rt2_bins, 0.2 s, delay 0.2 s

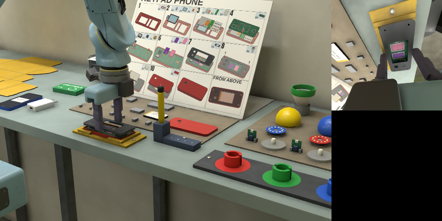R 438 -117 32, -1 0 -100, -100 0 1, 52. Base. Camera -332 -830 421, 76 56 -34, 59 -81 -2

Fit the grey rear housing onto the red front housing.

0 128 129 124 128 128 128 78 128 128 128
